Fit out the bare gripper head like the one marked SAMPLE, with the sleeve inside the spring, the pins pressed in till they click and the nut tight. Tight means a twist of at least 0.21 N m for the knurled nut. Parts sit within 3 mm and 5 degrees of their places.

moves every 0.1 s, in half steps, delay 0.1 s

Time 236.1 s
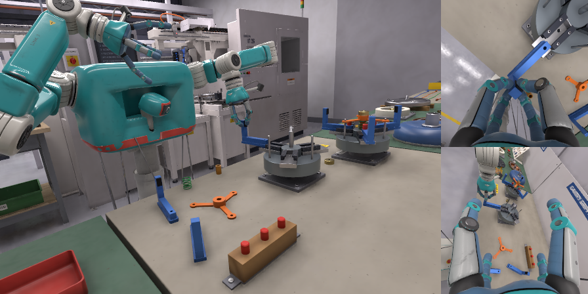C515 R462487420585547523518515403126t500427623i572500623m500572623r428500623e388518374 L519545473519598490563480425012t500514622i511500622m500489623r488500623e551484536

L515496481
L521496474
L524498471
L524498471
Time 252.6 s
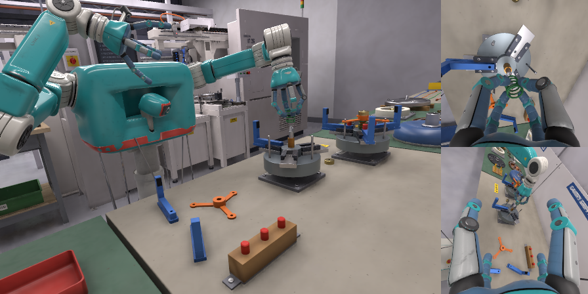C515 R462487420585547523518515403126t500427623i572500623m500572623r428500623e388518373 L550533435514598483599486503022t500517623i519500623m500481623r482500623e547485516

L499532502496500498500i481501491r519501491
L497532501i481501490r519501490
L499530502i481501490r519501490
L497526501i481501490r519501490
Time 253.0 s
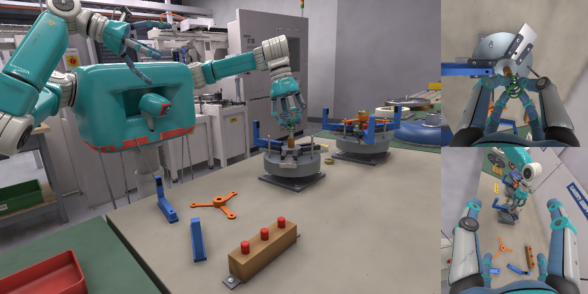C515 R462487420585547523518515403126t500427623i572500623m500572623r428500623e388518373 L551540435515597480599485504022t500517623i518500623m500481623r482500623e548489517

L497520501i481501490r519501490
L499518502i481501490r519501490
L499522502i481501490r519501490
L497526501i481501490r519501490
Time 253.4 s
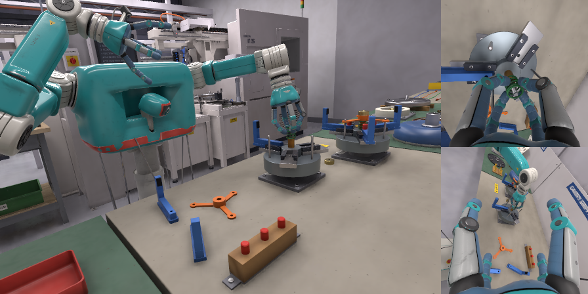C515 R462487420585547523518515403126t500427623i572500623m500572623r428500623e388518373 L550545435515597480599485504022t500517623i518500623m500481623r482500623e549492517

L497526501i481501490r519501490
L499522502i481501490m499519490r519501490
L499510502i481501490m499519490r519501490
L499500502i481502490m499519490r519502490
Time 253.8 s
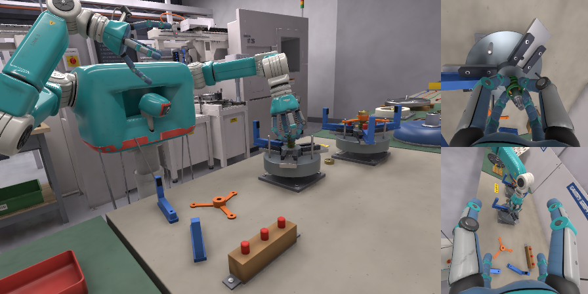C515 R462487420585547523518515403126t500427623i572500623m500572623r428500623e388518373 L550552435515597480599485504022t500517623i518500623m500481623r482500623e549495517

Li481502490m499519490r518502491
Li481502490m499519490r518502491
Lt500489495i486501493m500515493r514501493
Lt500496498i495500498m500505498r505500498
L499496502t500501500i501500500m500499500r499500500
L499494502t500502500i502500500m500498500r498500500
L499492502t500503500i503500500m500497500r497500500
L499482502t500504500i504500500m500496500r496500500
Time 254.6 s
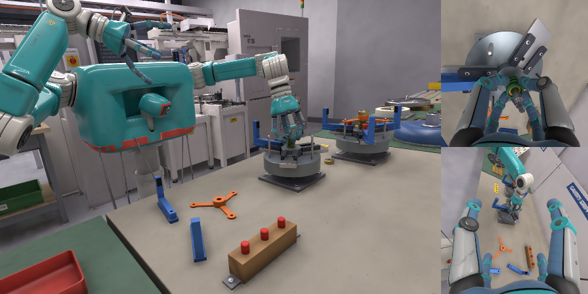C515 R462487420585547523518515403126t500427623i572500623m500572623r428500623e388518373 L550552435515597480599485504026t500518623i520500623m500480623r481500623e549495517

L497468501t500507500i505500500m500494500r494500500
L498446499t500505500m500496500
L500428500500498500500m500498500
L499430502499492502500t500501500
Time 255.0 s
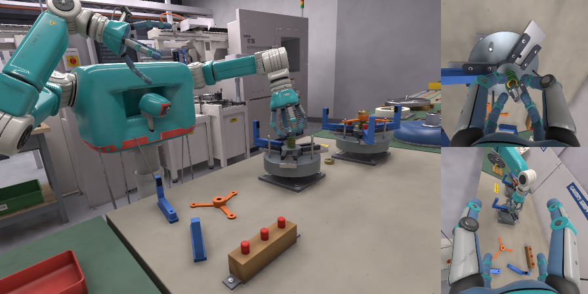C515 R462487420585547523518515403126t500427623i572500623m500572623r428500623e388518373 L550545435515597480599485504037t500525623i525500623m500474623r475500623e549492517

L497442501500484504500
L497464501501476507500
L500482500501468507500
L500492500501466507500
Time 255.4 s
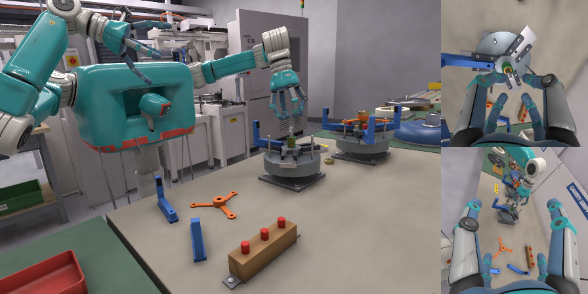C515 R462487421585547523518515403126t500427623i572500623m500572623r428500623e388518373 L550534435515597482598487512039t500526623i526500623m500474623r474500623e548486516

L499494502500464509500
L497494501498464508500
L499494502501464507500e495490491
L500494500501464507500
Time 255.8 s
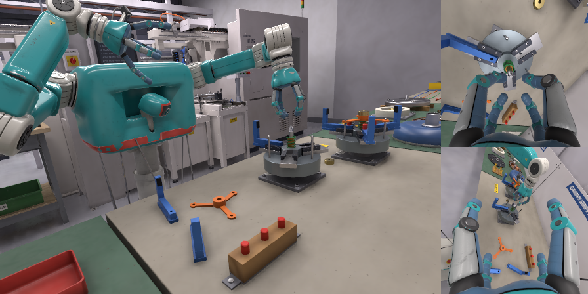C515 R462487420585547523518515403126t500427623i572500623m500572623r428500623e388518373 L550533435513598486592493538039t500526623i526500623m500474623r474500623e547486514

L498494499501464507500
L497496501501464507500
L499494502502464505500
L499494502502466505500
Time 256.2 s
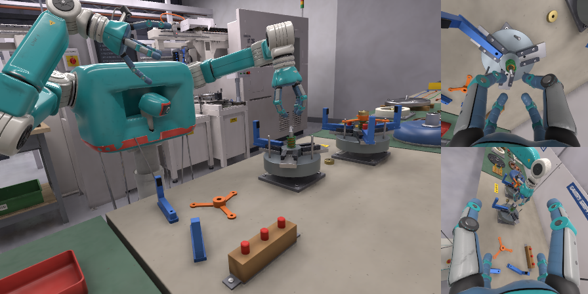C515 R462487420585547523518515403126t500427623i572500623m500572623r428500623e388518374 L550532435510599490576498565039t500526623i526500623m500474623r474500623e546484512

L497494501500468504500
L499494502501476503500
L499494502501486503500
hold
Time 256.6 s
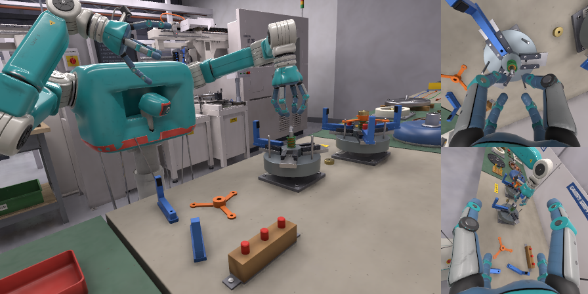C515 R462487420585547523518515403126t500427623i572500623m500572623r428500623e388518374 L550531435509599494559500581039t500526623i526500623m500474623r474500623e545484510

hold
hold
B500500498
B500500490
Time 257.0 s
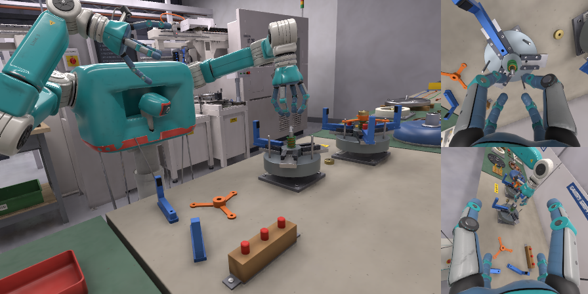C515 R462487420585547523518515403126t500427623i572500623m500572623r428500623e388518374 L550531435508599494557500582039t500526623i526500623m500474623r474500623e545484510

B500500478
L497498501 B500499467
L496498498 B500498458
R497498501 B500497449
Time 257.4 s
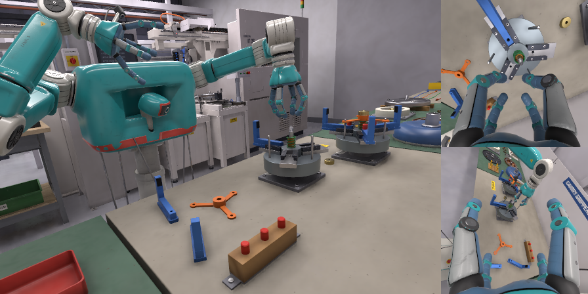C515 R457486418587547516511515402126t500427623i572500623m500572623r428500623e382518376 L546531426508599493563500578039t500526623i526500623m500474623r474500623e546484503

R498498499 B500495441
L498496499 B500493435
R498498499 B500491431
B500488428
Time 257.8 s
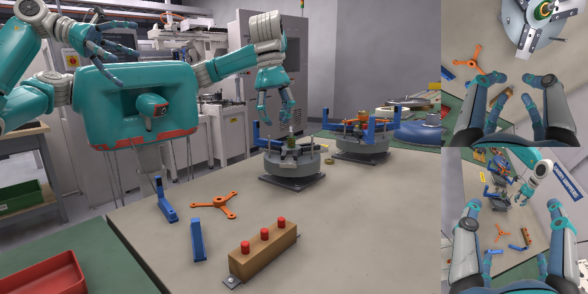C515 R442486413588547500492515401126t500427623i572500623m500572623r428500623e361518385 L531531404507599492576500564039t500526623i526500623m500474623r474500623e545484481

B501486426
B501483426
L498498499 B502480429
B503478429
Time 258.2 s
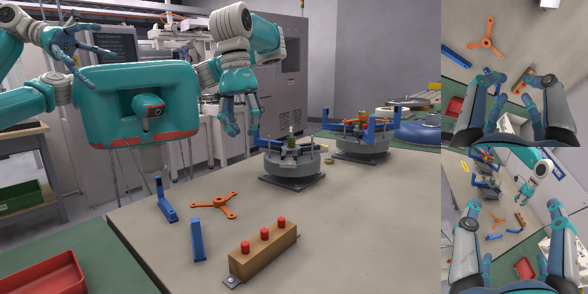C515 R424487410586547480470515406126t500427623i572500623m500572623r428500623e339518401 L508531381505599491589500546039t500526623i526500623m500474623r474500623e540484454

L497498501 B504475435
R498498499 B504473444
B504470455
B503468463
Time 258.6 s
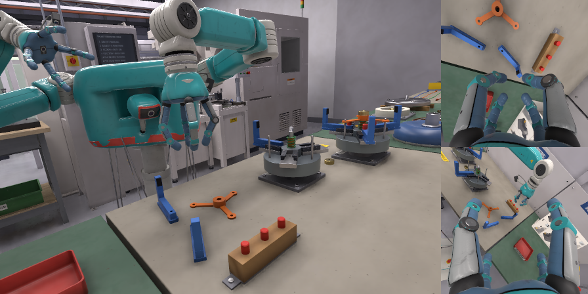C515 R408487410581547464452515413126t500427623i572500623m500572623r428500623e321518421 L485531366503599490596500528039t500526623i526500623m500474623r474500623e528484428

B503466471
L504498502 B502465476
B502464490
hold
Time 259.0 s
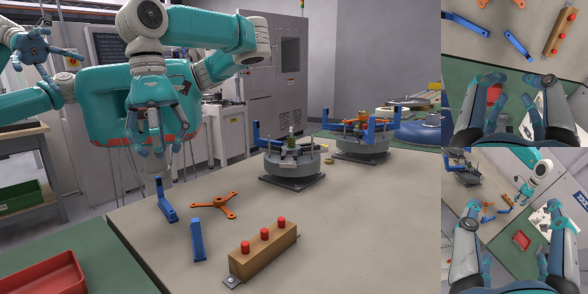C515 R399487411576547456444515419126t500427623i572500623m500572623r428500623e314518430 L471531358502599490598500517039t500526623i526500623m500474623r474500623e521484416

R503496503 L500496504
hold
L501496503
hold
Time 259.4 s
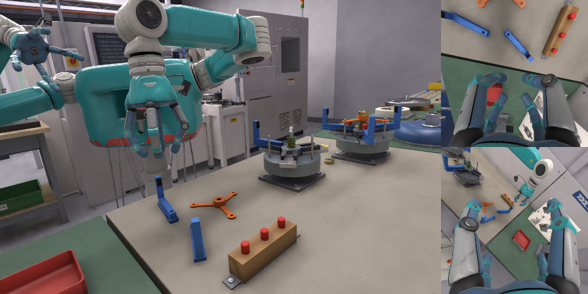C515 R399486411576547455443515419126t500427623i572500623m500572623r428500623e314518430 L471531358502599490599500517039t500526623i526500623m500474623r474500623e521484415

hold
hold
L507510499t500499500i499500500m500501500r501500500 B500500500
L515526496
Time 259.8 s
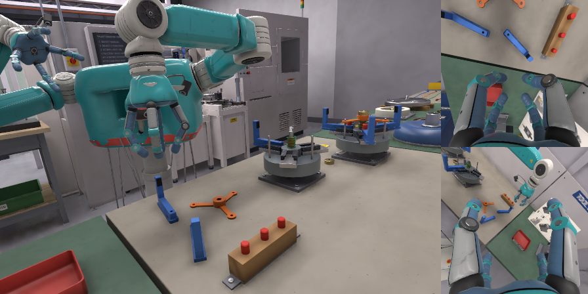C515 R399486410576547455443515419126t500427623i572500623m500572623r428500623e314518430 L472532358502599490599500517039t500526623i526500623m500474623r474500623e521484415

L527552490
L540574485
L541584482
L539580483
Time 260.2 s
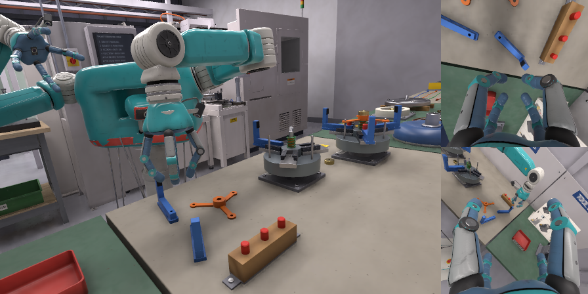C515 R399486410576547455443515419126t500427623i572500623m500572623r428500623e314518430 L478545355502599490599500517037t500525623i525500623m500475623r475500623e524490415

L529560489
L519536493498498499500
L508514497
L502502501500500500500
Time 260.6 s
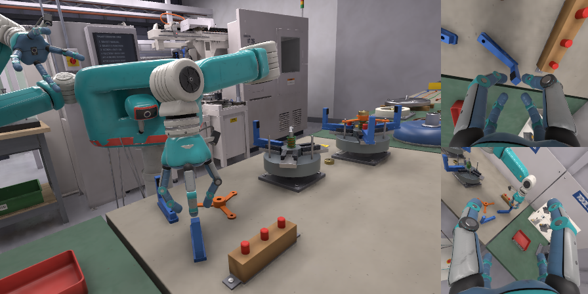C515 R399486410576547455443515419126t500427623i572500623m500572623r428500623e314518430 L484557352502599490598500518037t500525623i525500623m500475623r475500623e526497416

hold
hold
hold
L499508502t500496500i496500500m500504500r504500500
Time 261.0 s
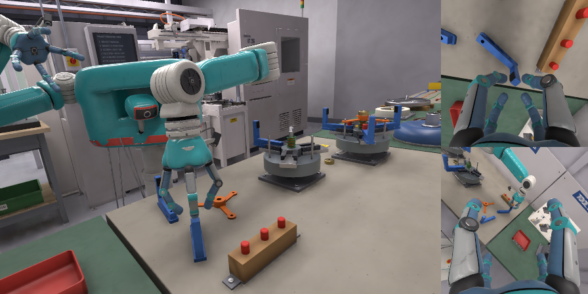C515 R399486410576547455443515419126t500427623i572500623m500572623r428500623e314518430 L484557352502599490598500518037t500525623i525500623m500475623r475500623e526497416

L500522500t500495500i495500500m500505500r505500500
L503530499t500495500i495500500m500505500r505500500
L503530499t500495500i494500500m500505500r505500500
L501524498t500495500i495500500m500505500r505500500
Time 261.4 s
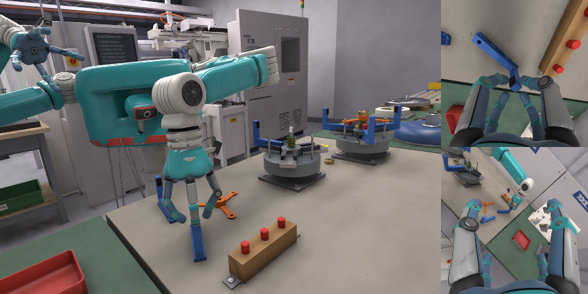C515 R399486410576547455443515419126t500427623i572500623m500572623r428500623e314518430 L484563352502599490598500518027t500520623i521500623m500479623r479500623e525499415

L500514500t500495500i494500500m500505500r505500500
L499506502t500495500i494500500m500505500r506500500
Lt500495500i494500500m500505500r506500500
Lt500495500i494500500m500505500r506500500
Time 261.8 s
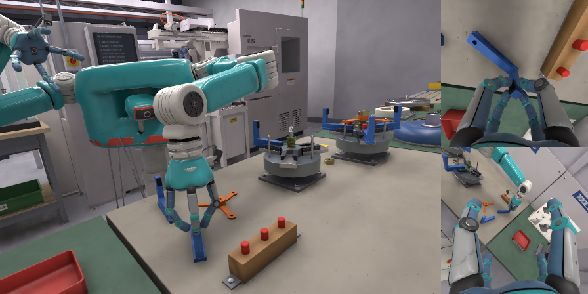C515 R399486410576547455443515419126t500427623i572500623m500572623r428500623e314518430 L484566351502599490598500518017t500515623i515500624m500484623r484500624e525502415

L503496503t500500499i499500499m500506499r501500499
Lt500495497i492500496m500506497r508500496
Lt500487492i480500488m500518489r520500488
Lt500479487i471500480m500527481r530500480
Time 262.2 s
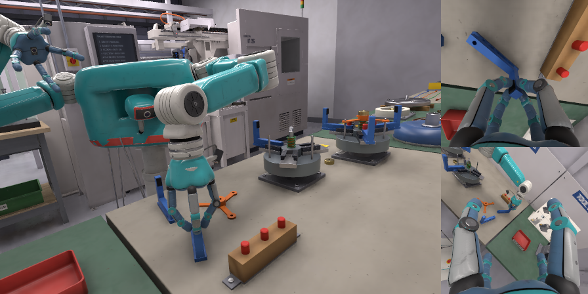C515 R399487410576547455443515419126t500427623i572500623m500572623r428500623e314518430 L484566351502599490598500518012t500513623i513500624m500487623r485500624e525502415

L499496502t500477485i468500476m500529478r532500476
Lt500478486r532500477
Li469500477
L499490502t500479486
